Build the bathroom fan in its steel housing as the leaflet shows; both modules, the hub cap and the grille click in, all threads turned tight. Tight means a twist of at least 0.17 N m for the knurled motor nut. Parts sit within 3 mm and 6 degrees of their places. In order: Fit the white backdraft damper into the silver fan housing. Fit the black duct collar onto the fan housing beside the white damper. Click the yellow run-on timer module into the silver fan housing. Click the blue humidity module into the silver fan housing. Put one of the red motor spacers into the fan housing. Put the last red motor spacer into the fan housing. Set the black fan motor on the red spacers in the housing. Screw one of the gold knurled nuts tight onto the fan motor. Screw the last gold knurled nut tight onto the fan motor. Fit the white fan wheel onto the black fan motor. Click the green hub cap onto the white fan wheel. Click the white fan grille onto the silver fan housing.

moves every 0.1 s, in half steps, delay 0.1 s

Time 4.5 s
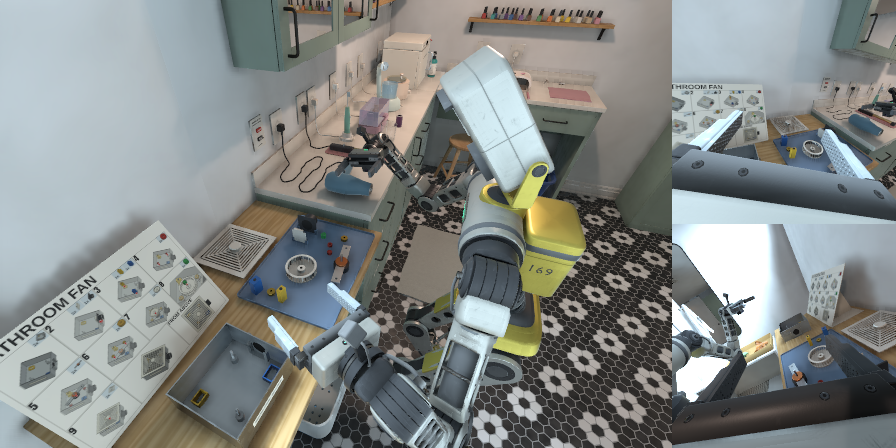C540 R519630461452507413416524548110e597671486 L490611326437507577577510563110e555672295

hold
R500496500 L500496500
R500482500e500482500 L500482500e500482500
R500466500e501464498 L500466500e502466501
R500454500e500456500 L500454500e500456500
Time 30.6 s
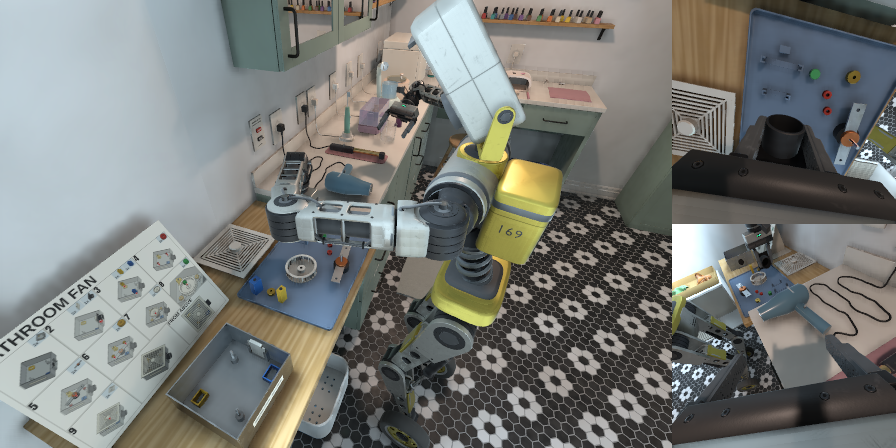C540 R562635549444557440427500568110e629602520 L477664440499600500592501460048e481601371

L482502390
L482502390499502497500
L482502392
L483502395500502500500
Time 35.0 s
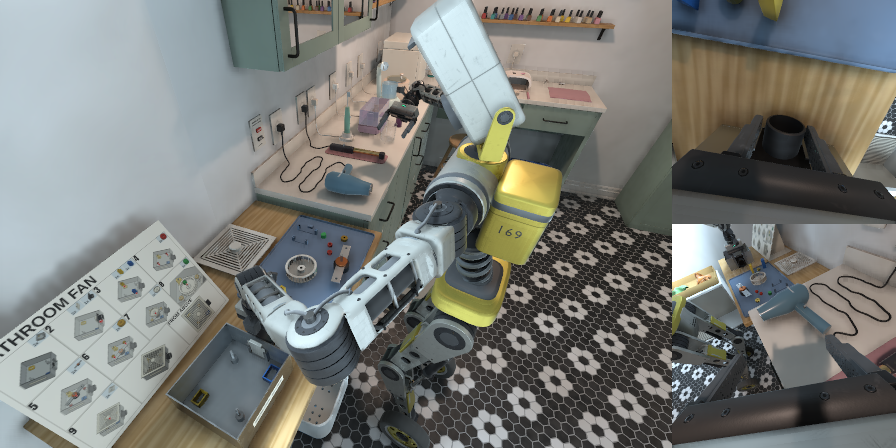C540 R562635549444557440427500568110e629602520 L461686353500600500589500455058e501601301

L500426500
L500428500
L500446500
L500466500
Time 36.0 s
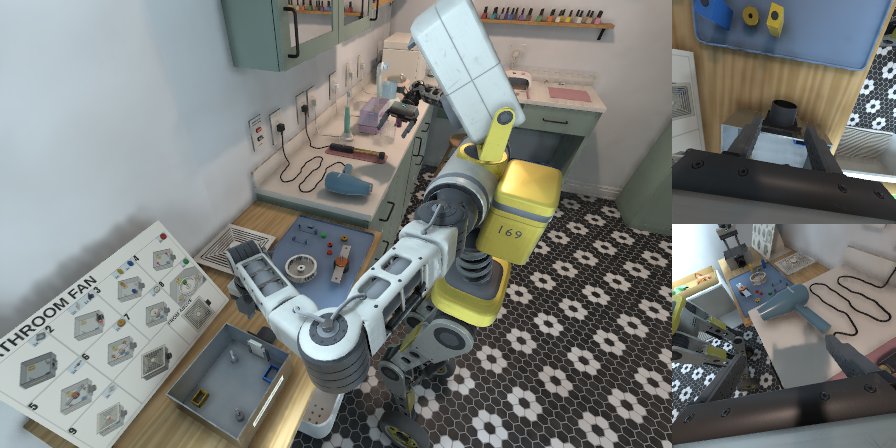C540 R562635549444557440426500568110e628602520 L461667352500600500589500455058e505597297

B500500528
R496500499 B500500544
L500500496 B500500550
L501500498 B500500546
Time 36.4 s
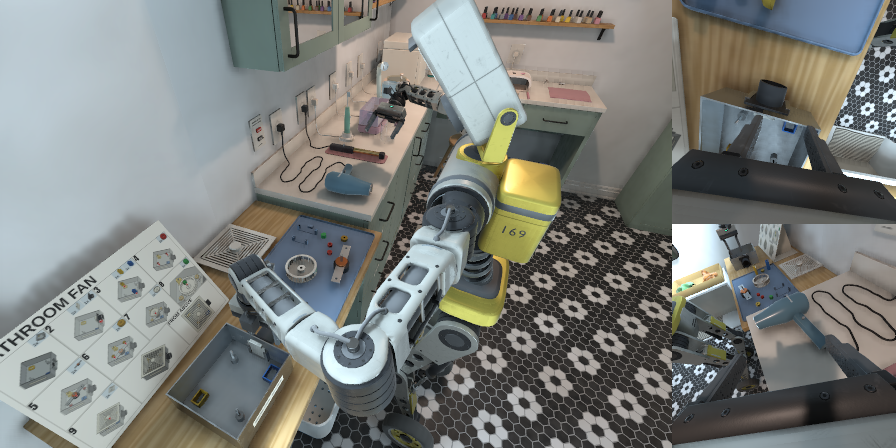C540 R544635544452557434419500559110e613602523 L466667337500600500594500466058e516597287

B500500533
R502500501 B500500515
R504500501 L499500502
hold
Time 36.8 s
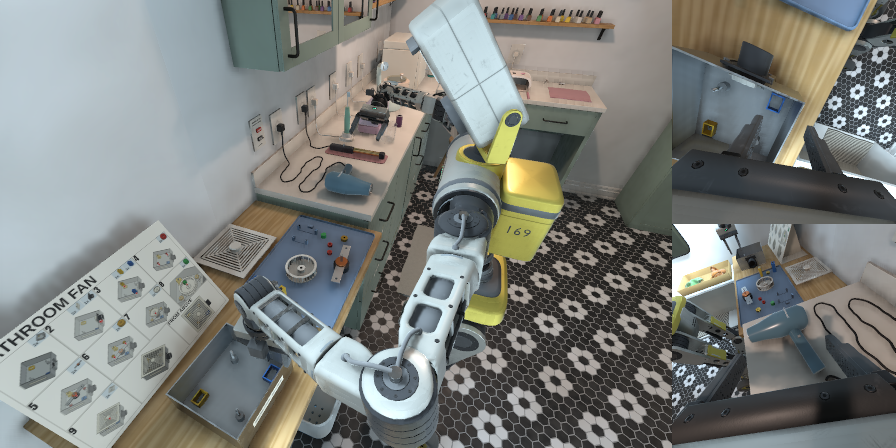C540 R535635541456558431416500554110e606602524 L470667329500600500596500472058e523597283

hold
hold
L499502515504492500500
L499504532507482498500
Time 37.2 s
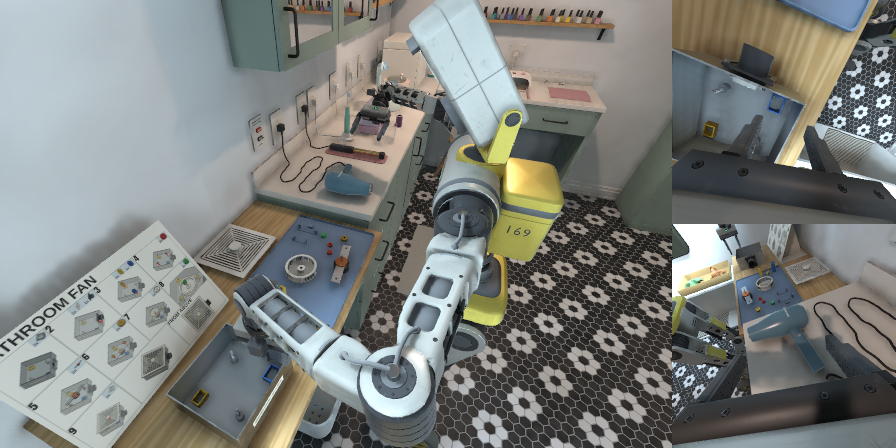C540 R535634541456557431416500554110e606602524 L470667330500600500596500473058e523597283

L499504542510474497500
L498504549513468499500
L497506552513466499500
L496506554513468499500
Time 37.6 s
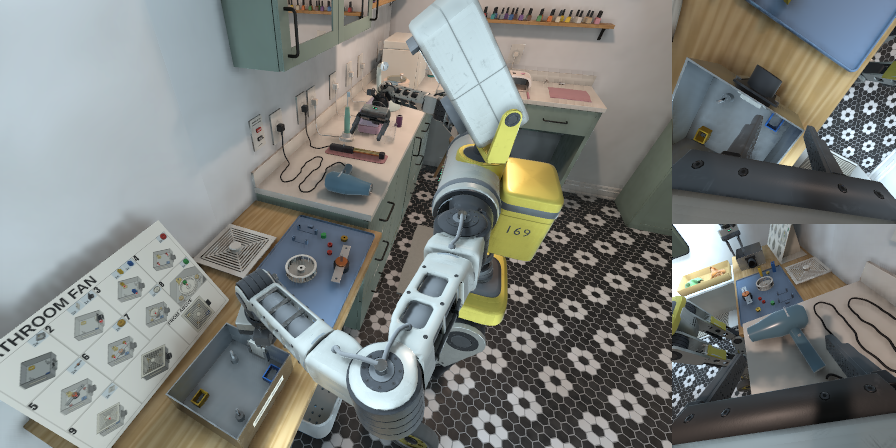C540 R535635541456557431416500554110e606602524 L470668340501600509600500493058e520598285

L496506554515468501500
L497504552514468503497
L495504552514468503500
L495506552514468503500
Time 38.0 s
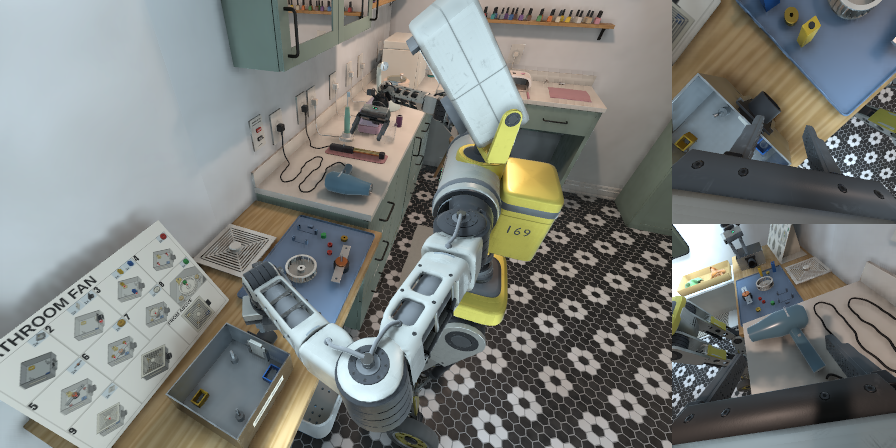C540 R535635541456557431416500554110e606602524 L469669352496598519598500518055e517599287

L495506552514468503500
L495504552513466505500
L493504551512466507500
L493504551512468507497
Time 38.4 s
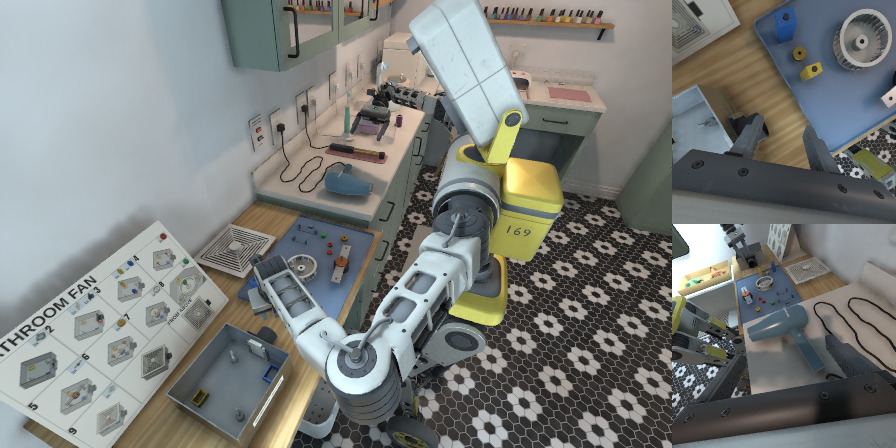C540 R535635541456557431416500554110e606602524 L468671363488596526591500543055e514601290

L493506551512468507500
L492506548510468508500
L492504548510466508500e476506523
L494504549512466509500
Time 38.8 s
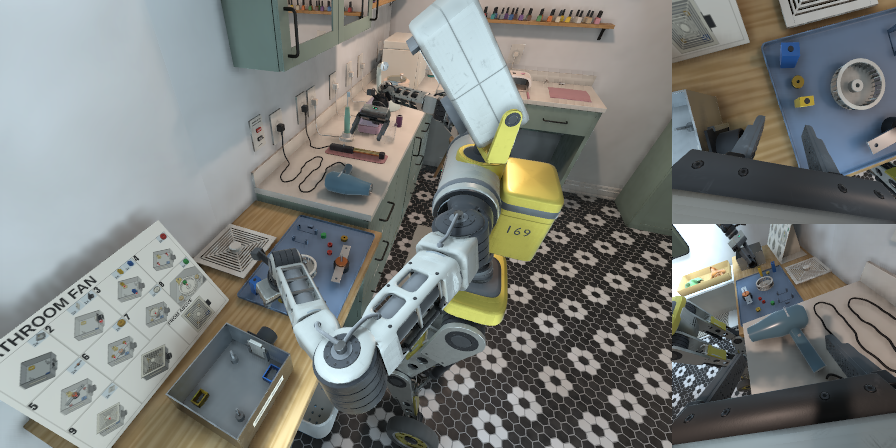C540 R535635541456557431416500554110e606602524 L466672375474592530575500566052e508604295

L493504547509468510500
L493504545509470510500
L494504536507474509500
L496504526504480506500
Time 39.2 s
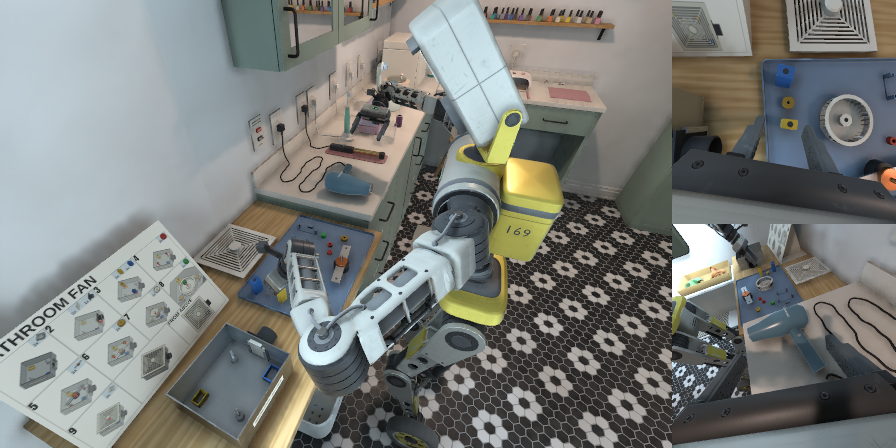C540 R535635541456557431416500554110e606602524 L465673385461588528559500581052e503608301

L497506514503490503500
L498510506
L500508500
hold
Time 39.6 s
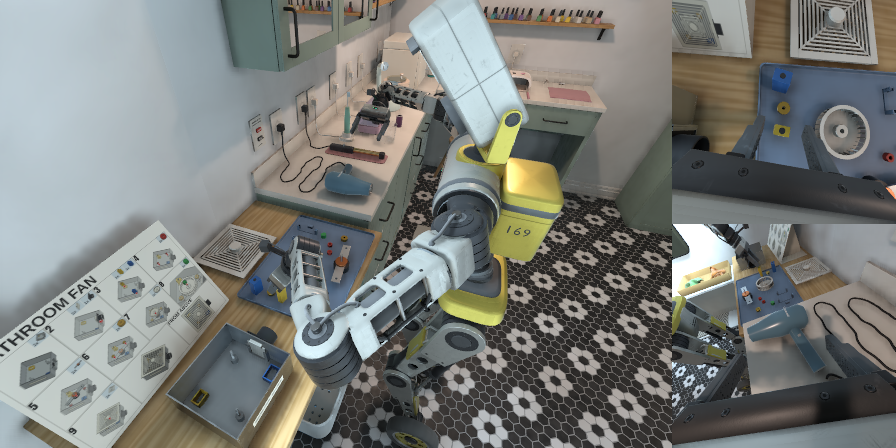C540 R535634541456557431416500554110e606602524 L465674387458587528555500584052e502609303

hold
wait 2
L500522500500500500488
L499544502
L501544503
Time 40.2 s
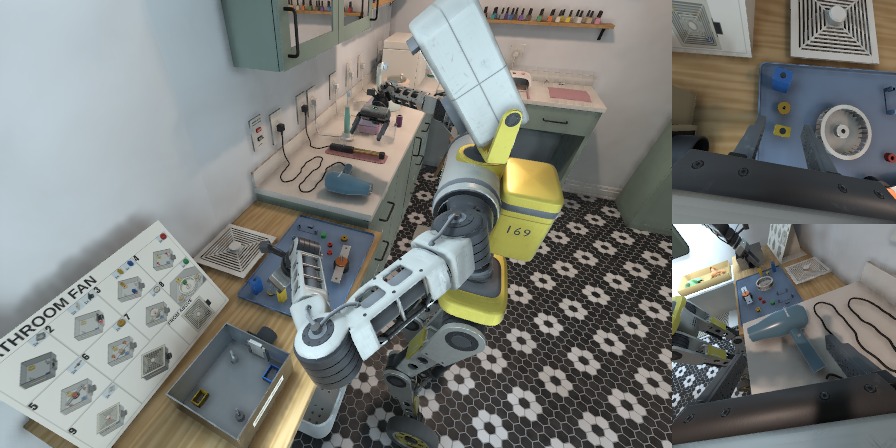C540 R535635541456557431416500554110e606602524 L464678387458587528555500583040e502611304

L500530500
L503516499
hold
L500500500
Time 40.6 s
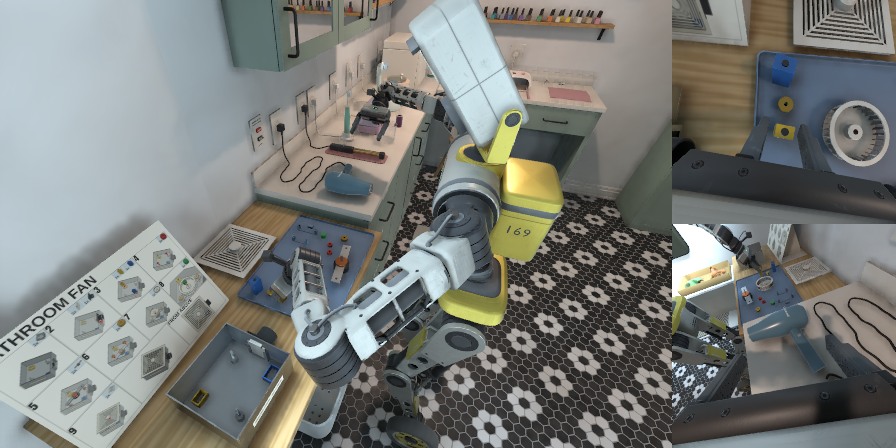C540 R535635541456557431416500554110e606602524 L465683387458587528555500583040e502613305

L500500500500500500460
hold
hold
hold
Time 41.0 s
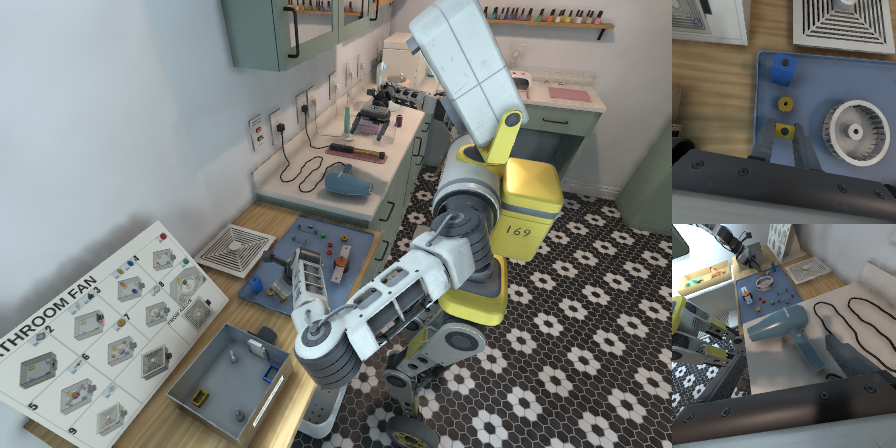C540 R535635541456557431416500554110e606602524 L465683387458587528555500583023e502613305

hold
hold
L498472499
L496444494
L488426480e509462478
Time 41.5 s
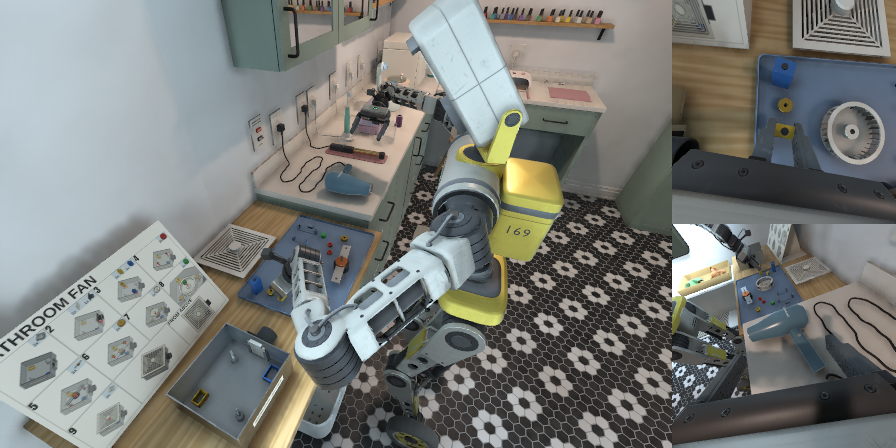C540 R535635541456557431416500554110e606602524 L464677387458586528555500583023e502611303

L480422464500498500500e517456466
L470434444500496500500e529462458
L462454427e536468456
L455472418500496500500
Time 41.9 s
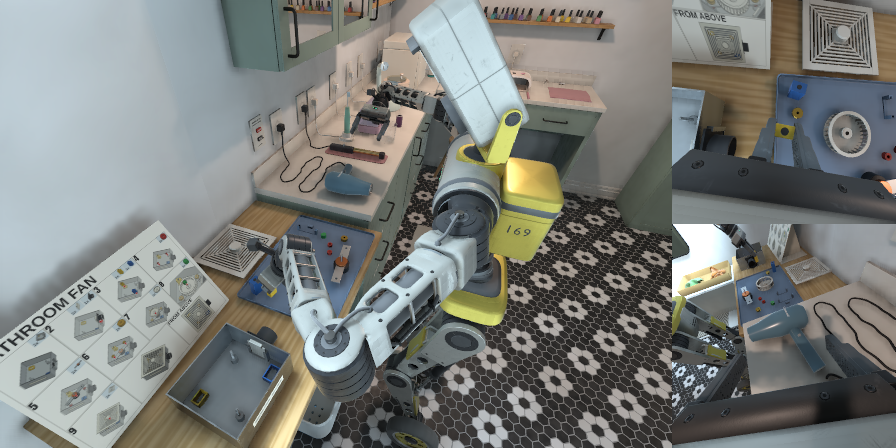C540 R535635541456557431416500554110e606602524 L459664377458586527554500584023e506604297

L453486415500494500500
L451496415500494500500
L452500413
L453500411500496500500
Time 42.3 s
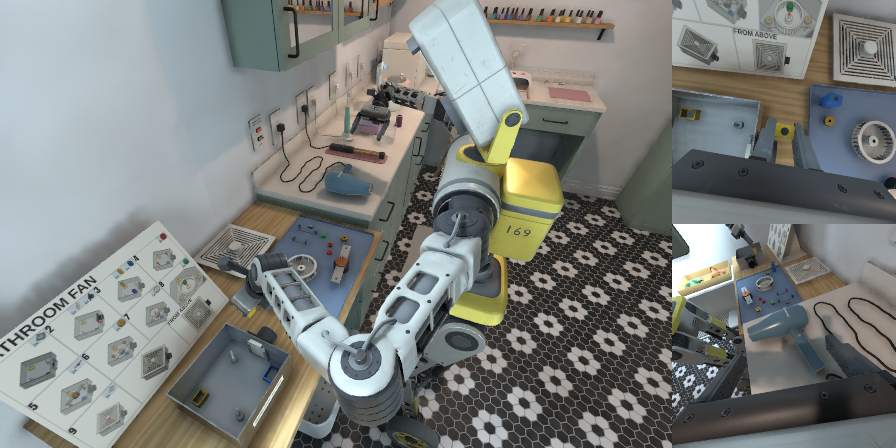C540 R535635541456557431416500554110e606602524 L447662356457587526551500586023e516600288

L453500411500494500500
L452502413500494500500
L454504414497496501500
L454510414497496501500
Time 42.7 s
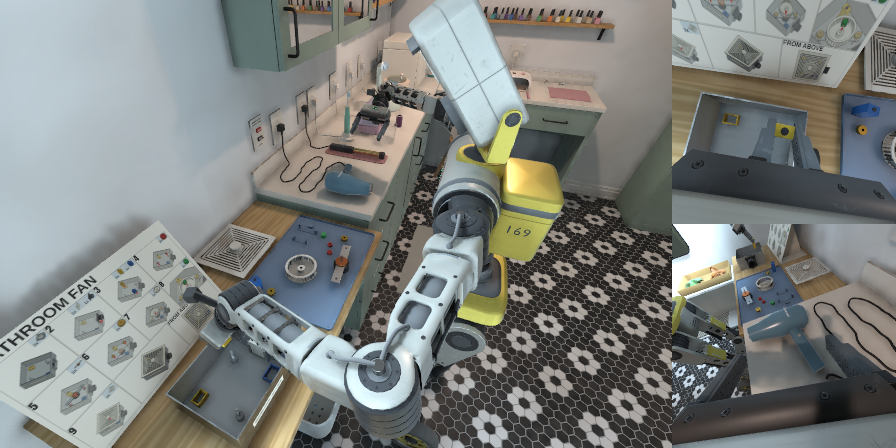C540 R535635541456557431416500554110e606602524 L437662337456587524547500588023e520599285

L455518416500494500500
L460536427
L467552440499496502500
L480556462
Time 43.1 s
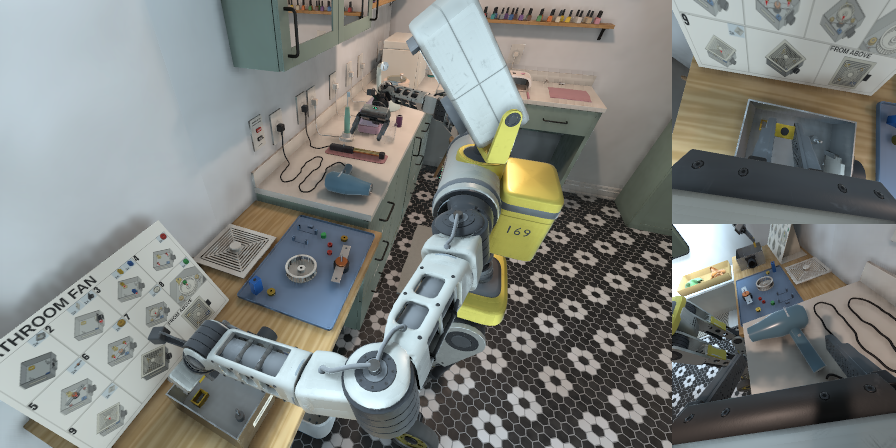C540 R535635541456557431416500554110e606602524 L428670321455587522544500590023e518601286

L491548484
L498532495
L501518498
L500508500
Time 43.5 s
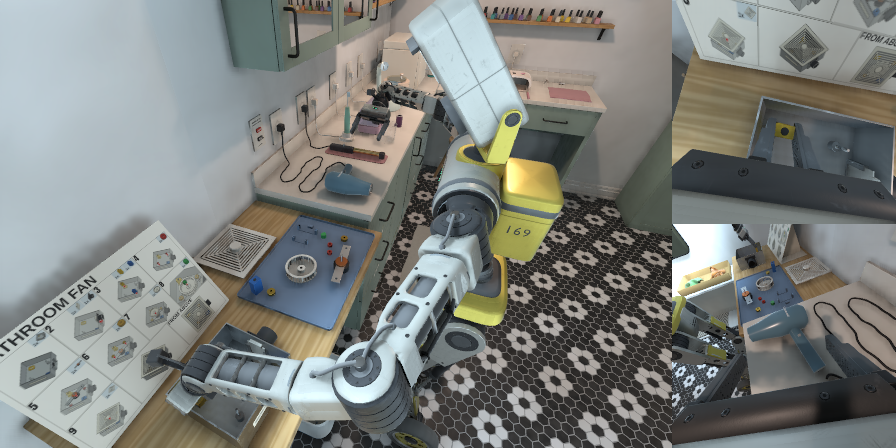C540 R535635541456557431416500554110e606602524 L426677318455586522544500590023e516603288

hold
hold
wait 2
L499508502501500498500
L499514502
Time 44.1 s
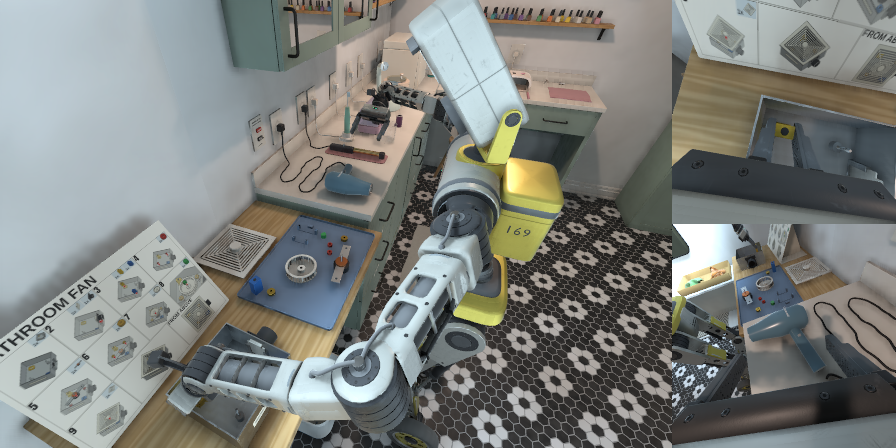C540 R535635541456557431416500554110e606602524 L426678318455587522544500590023e516604288

L499518502
L500516500500502500500
hold
hold
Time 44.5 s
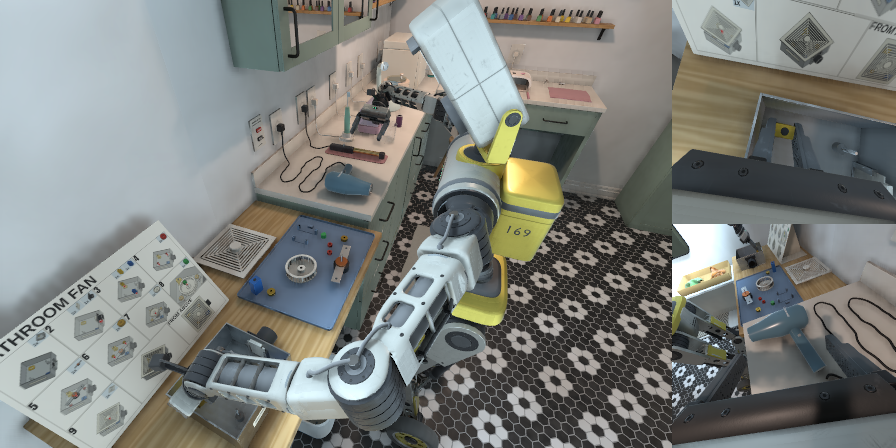C540 R535634541456557431416500554110e606602524 L426681318455587522545500589023e515605289

hold
L502514501
L502524501e491502507
L501530503
L501530503
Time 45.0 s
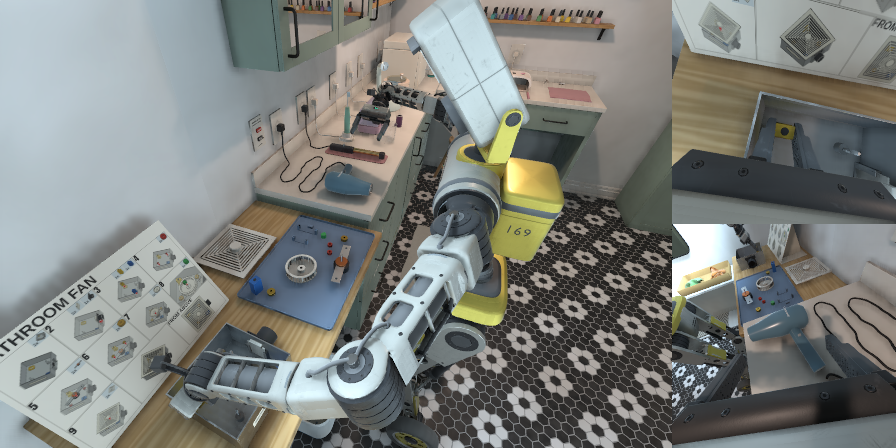C540 R535634541456557431416500554110e606602524 L426682318455586523544500590023e514605290

hold
L502520501
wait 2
L502512501
L502506501
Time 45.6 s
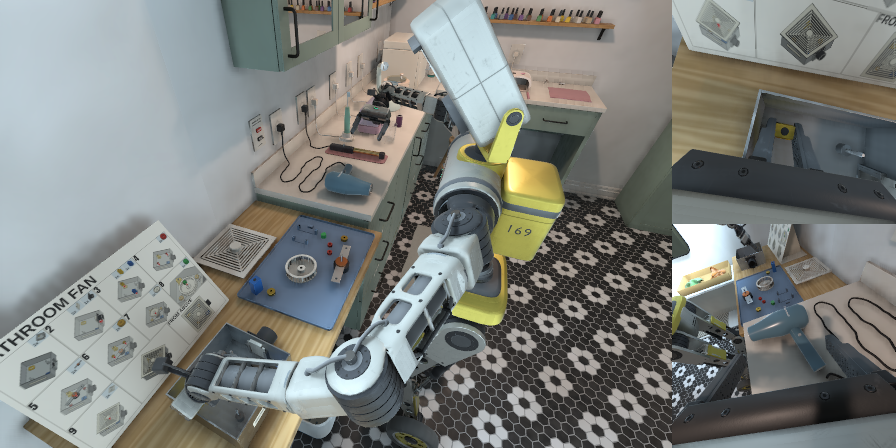C540 R535635541456557431416500554110e606602524 L426684318455586523544500590023e514605290

L501500503
L501496503
L501494503
hold
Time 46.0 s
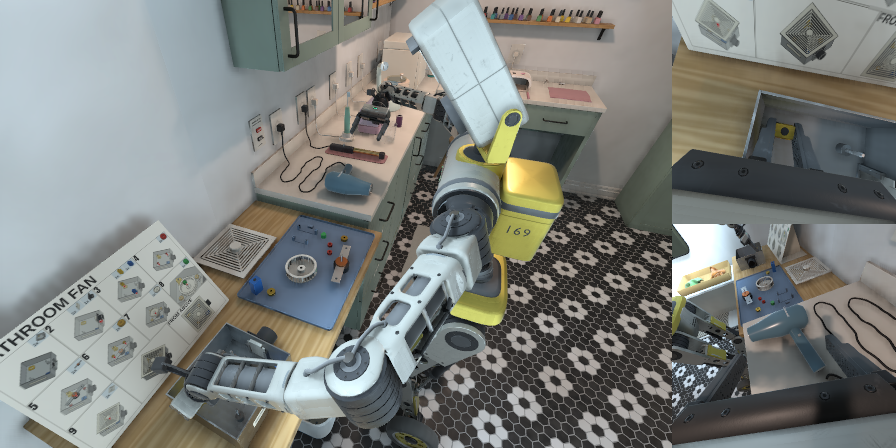C540 R535635541456557431416500554110e606602524 L426684318456587522545500589023e514605290

hold
L502494501500500500510
L502494501500500500509
hold
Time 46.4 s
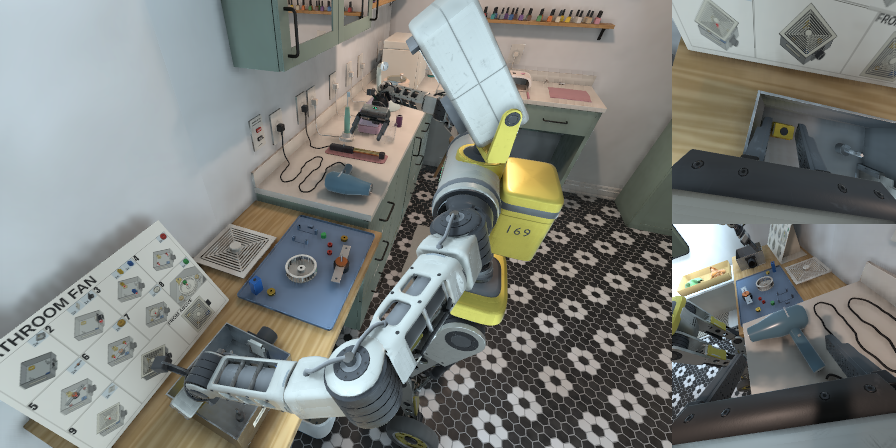C540 R535634541456557431416500554110e606602524 L426683319455587522545500589032e514605290

hold
hold
hold
L500474500
L499450504500498500500
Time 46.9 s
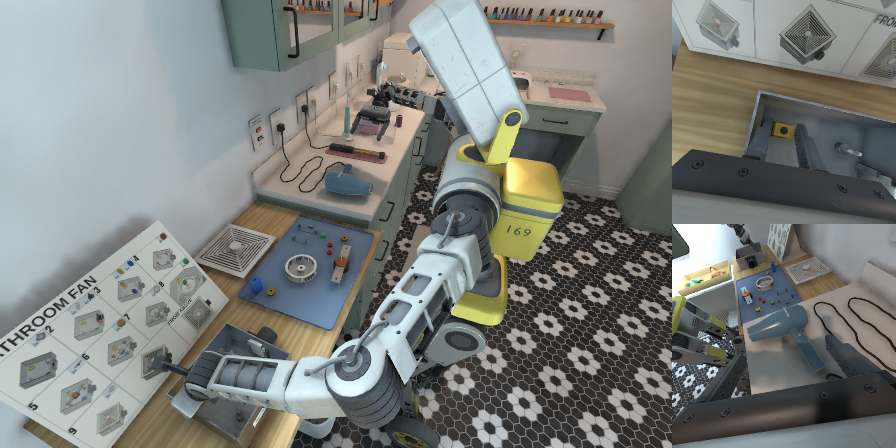C540 R535635541456557431416500554110e606602524 L426681319456587522545500589032e515604289

L503442520500488500500
L509450542501478498500
L512466558501470498500
L512482563500466500500
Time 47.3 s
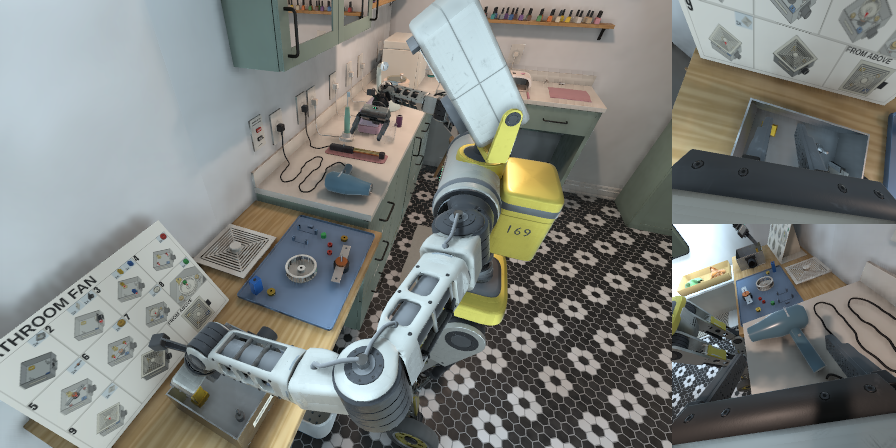C540 R535635541456557431416500554110e606602524 L428670327453587516531500595032e516601288

L513492567500464500500
L513496567500464500503
L513498567500464500500
L515498566500464500503
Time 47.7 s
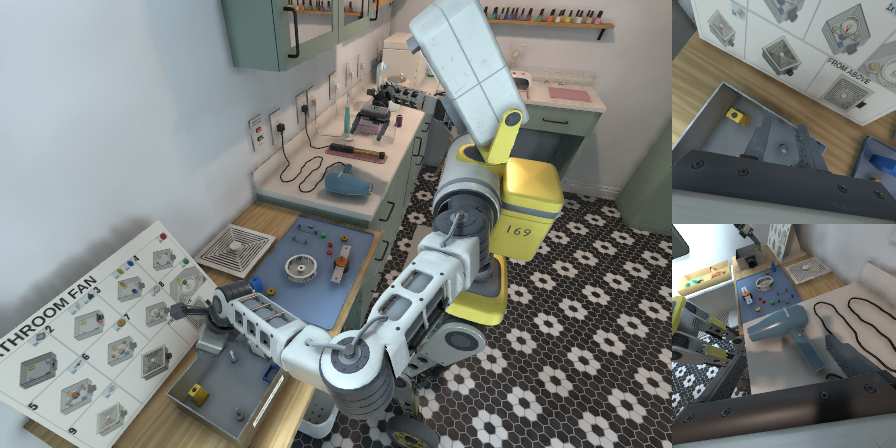C540 R535635541456557431416500554110e606602524 L431669341451587502505500600035e510602293

L515500566500464500500e461504541
L515500566500464500504
L515500566500464500500
L517500567500464500503
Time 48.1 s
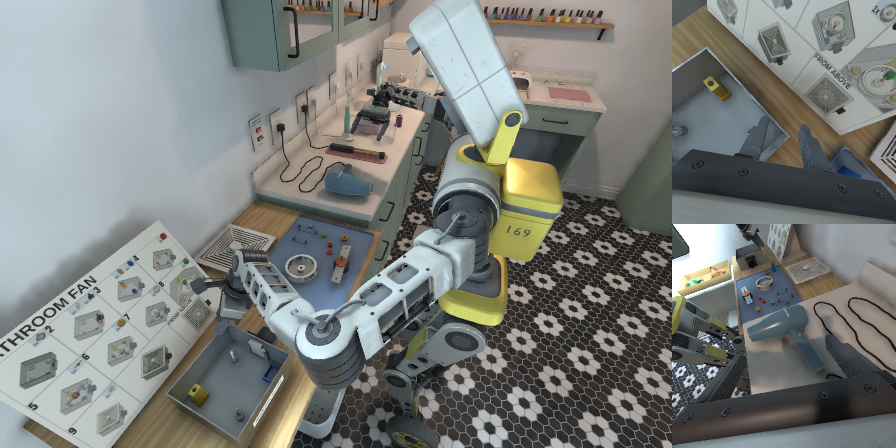C540 R535635541456557431416500554110e606602524 L435668356452587489477500597042e501604304

L517502567500464500500
L517502567500464500504
L517500567500464500500
L517500567500464500500
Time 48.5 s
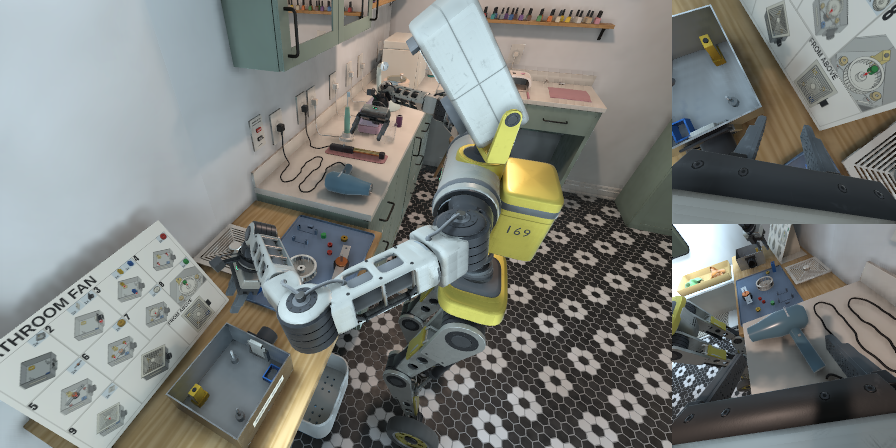C540 R535635541456557431416500554110e606602524 L439668371456587476452500588049e493608320

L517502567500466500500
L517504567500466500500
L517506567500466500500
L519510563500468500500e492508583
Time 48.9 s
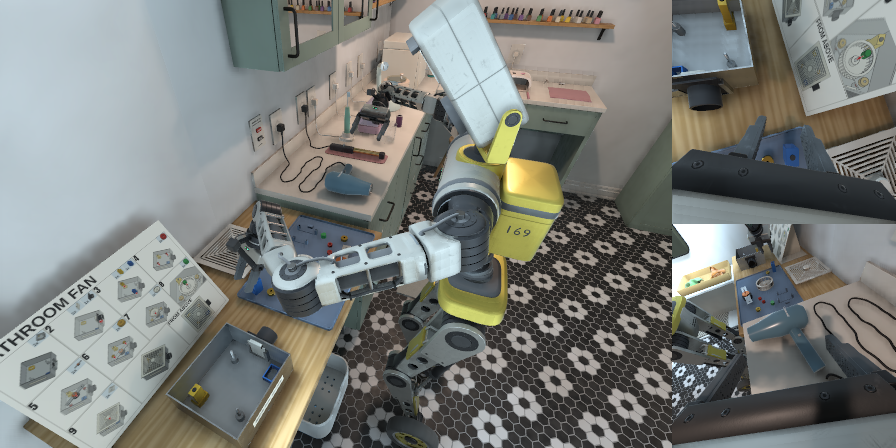C540 R535635541456557431416500554110e606602524 L442669386464587465430500572049e489611338

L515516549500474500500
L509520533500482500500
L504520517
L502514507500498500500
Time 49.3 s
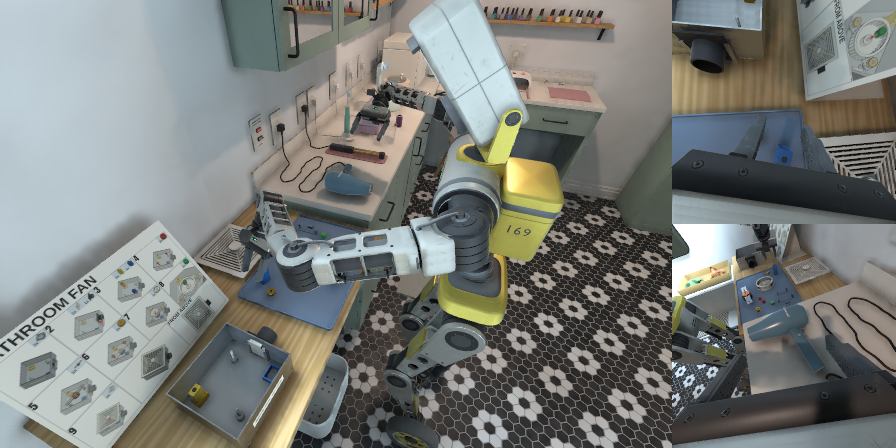C540 R535635541456557431416500554110e606602524 L445673393470587460421500561049e489613349

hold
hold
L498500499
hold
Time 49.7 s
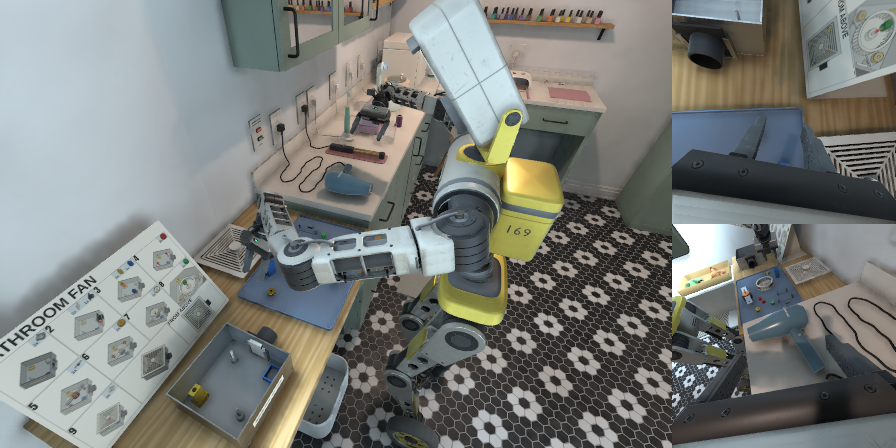C540 R535635541456557431416500554110e606602524 L445674394470587460420500561049e489614350

hold
hold
L508498523500502500500
L519496546500504500500
L525496563500506500500
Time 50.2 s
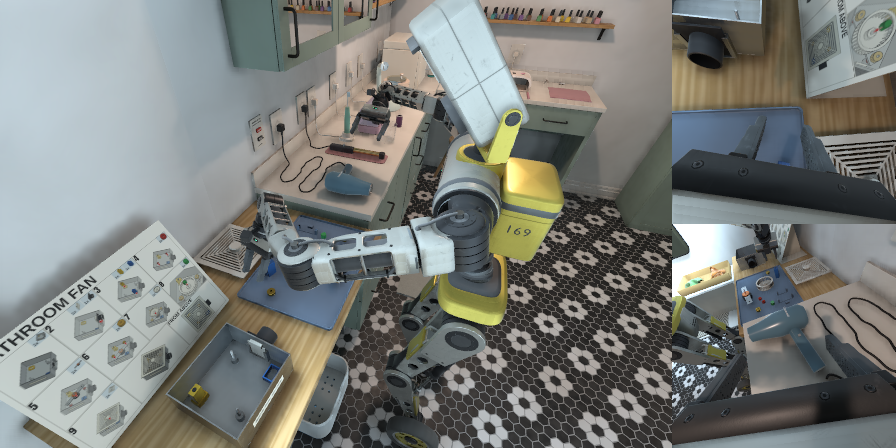C540 R535634541456557431416500554110e606602524 L446674397470587461421500561049e489614354

L526496566500506500500
L521498555
L515500538502502501500
L507504520
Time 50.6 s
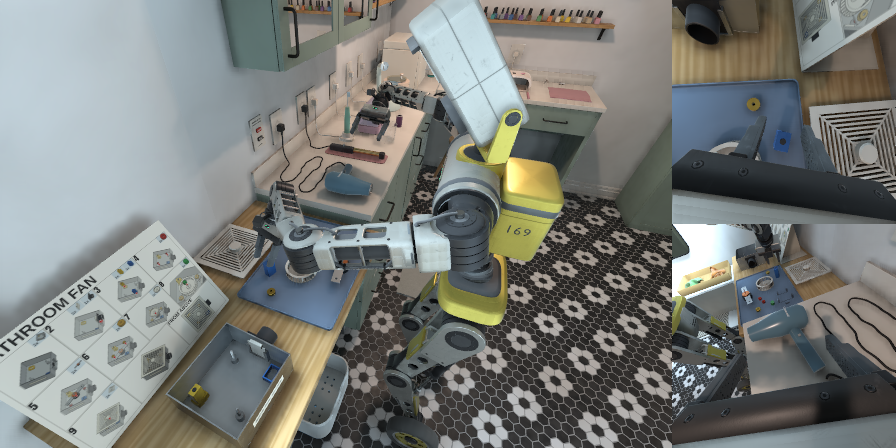C540 R535635541456557431416500554110e606602524 L451673410468587462423500564049e491614363

L502508505
hold
L500502500
hold
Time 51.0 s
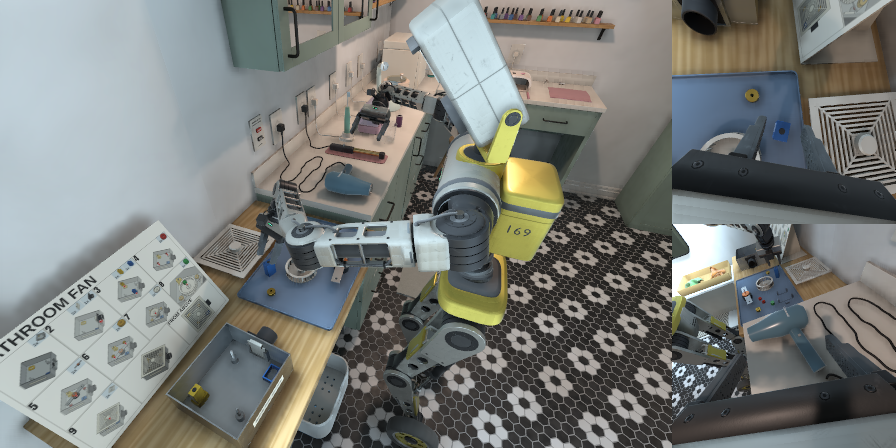C540 R535635541456557431416500554110e606602524 L452674411468587462423500564049e491615364

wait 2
L500524500498504499489
L499546502498506499500
L499546502
L500532500
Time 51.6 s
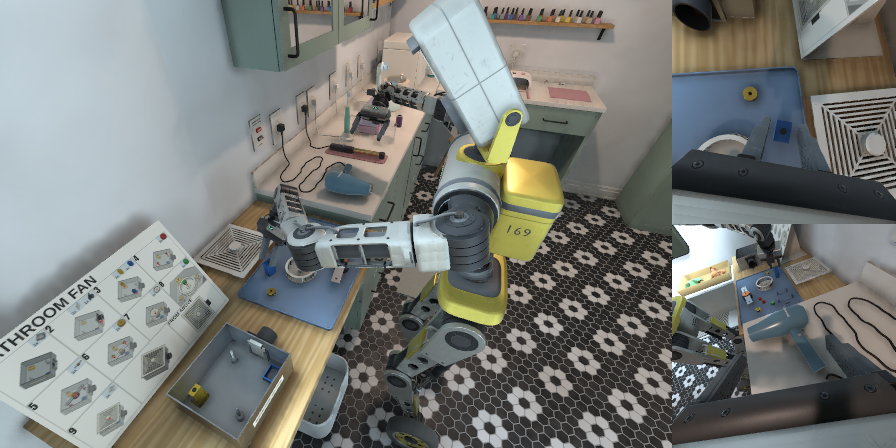C540 R535635541456557431416500554110e606602524 L452679411467587462425501566038e492617365

L500516500
L500504500
hold
hold
L500500500499500502462
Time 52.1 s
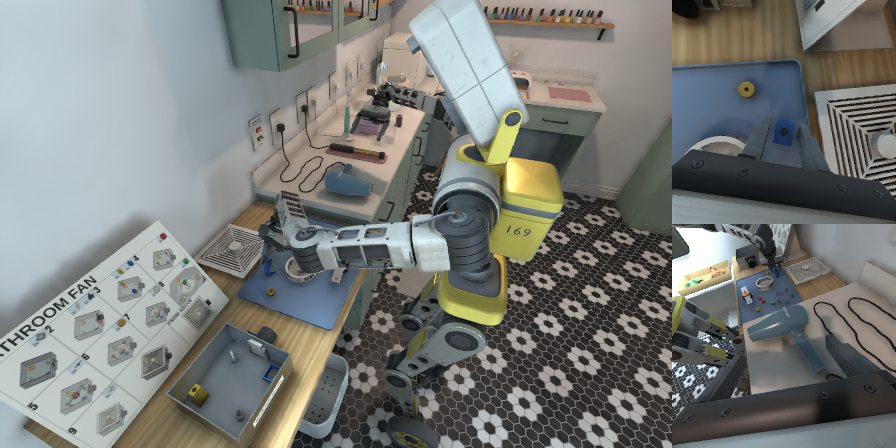C540 R535635541456557431416500554110e606602524 L452684411467587463425500566038e493619366

hold
L502500501500500500500
hold
L500500500
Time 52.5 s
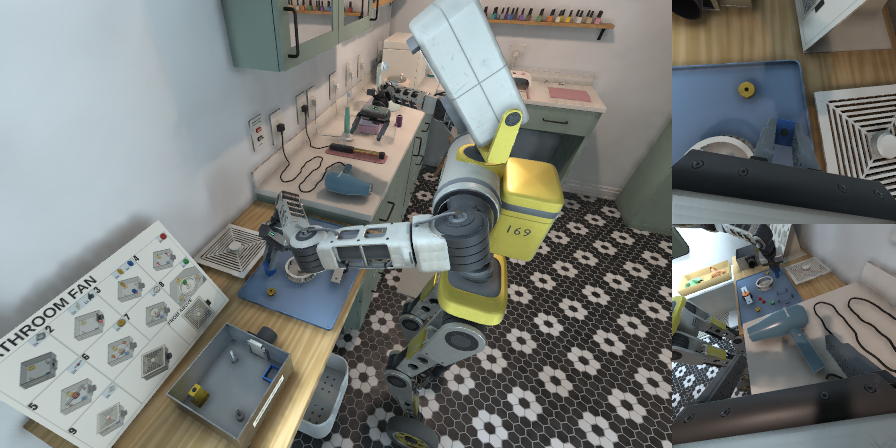C540 R535635541456557431416500554110e606602524 L452684411467586462425500566021e493619366

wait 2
L500474500
L500446500
L498428499
L501426492
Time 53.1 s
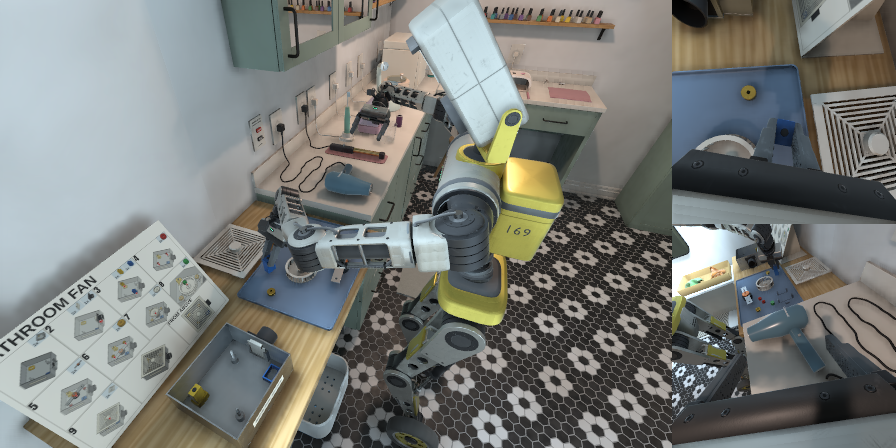C540 R535635541456557431416500554110e606602524 L452676411467587463425500566021e491614364

L507430466500496500500
L510442435500494500500e481462433
L514468413498492499500e486462413
L517490401499490497500e495478408
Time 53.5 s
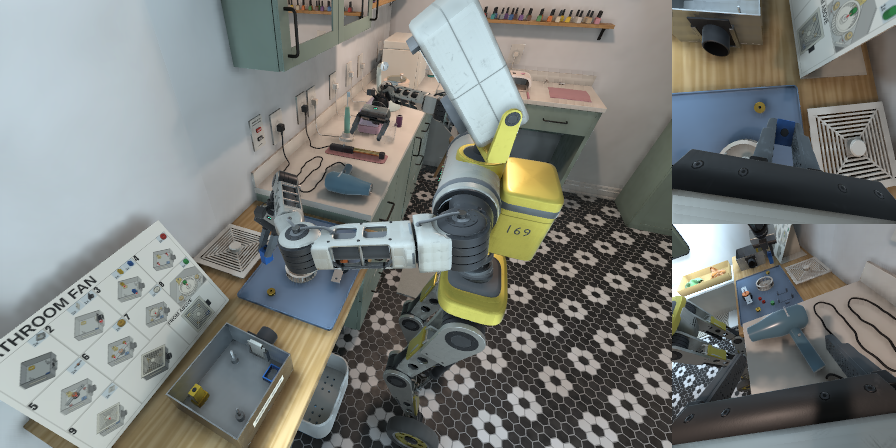C540 R535635541456557431416500554110e606602524 L453662402467586462424499565021e487607350

L518500398499490497500e501478408
L519502396498490499500e509480405
L519502396500488500500e516488408
L519502396500488500500
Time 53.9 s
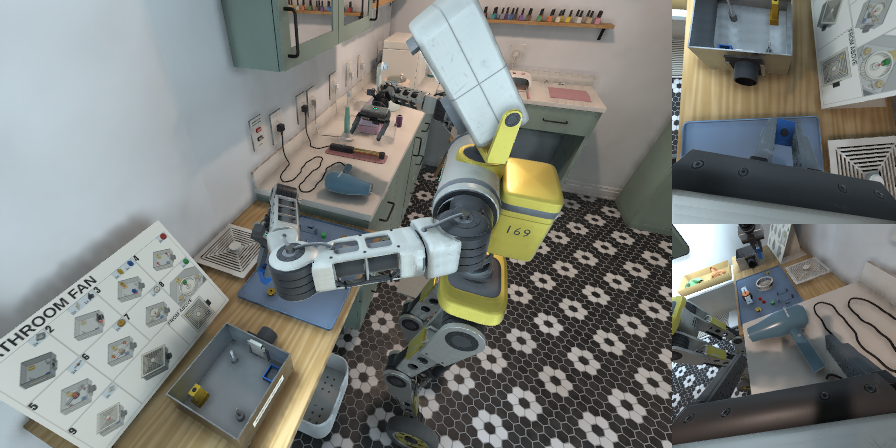C540 R535635541456557431416500554110e606602524 L457661382470586460420500560021e488603334

L518502398498490499500
L518502398499490497500
L518500398501490498500
L518500398500490500500
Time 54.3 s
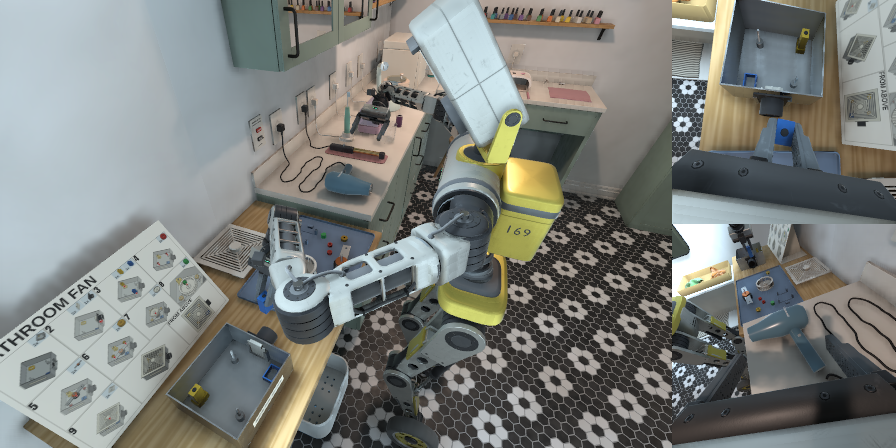C540 R535635541456557431416500554110e606602524 L461662356474587457415500552021e497602309

L517502400498490499500
L516508403498492499500
L513534421500494500500
L510558446500494500500
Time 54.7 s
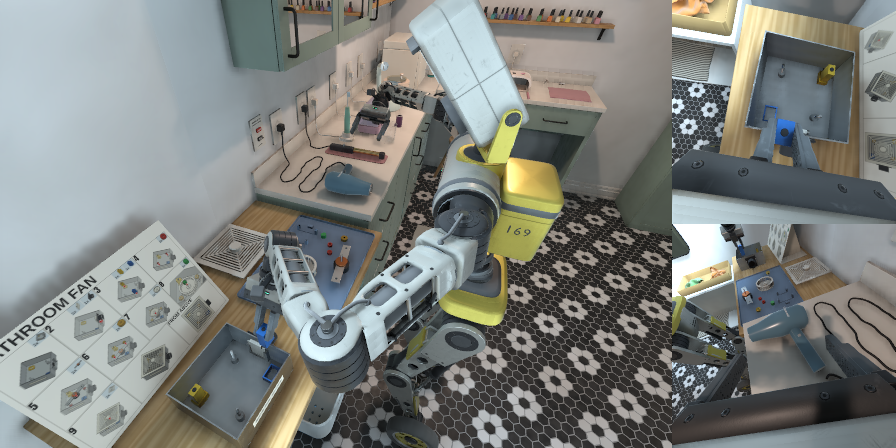C540 R535635541456557431416500554110e606602524 L464663335477587456411500546021e508601294

L504562474
L500552494
L500534500
L500520500
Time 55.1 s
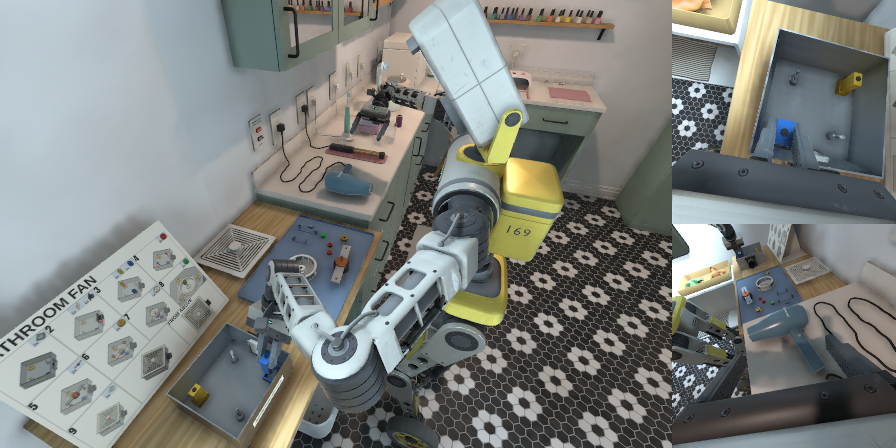C540 R535635541456557431416500554110e606602524 L465676330478587455410501544021e509604294

hold
hold
hold
hold
hold
